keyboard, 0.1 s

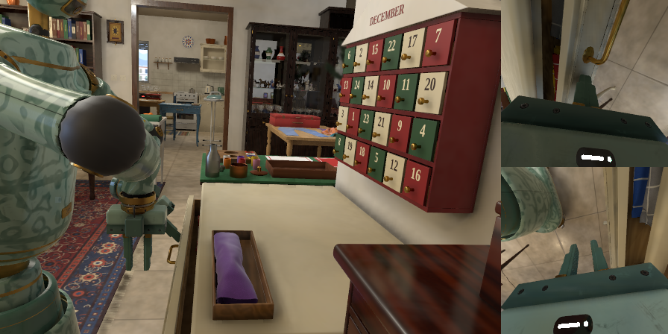R -211 367 683, 0 100 0, 99 0 12, 24. L -190 444 998, 70 71 7, -71 70 -8, 0. Base. Camera 1118, 1 21 98, 100 -6 0

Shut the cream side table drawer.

L> d7 w1 l1
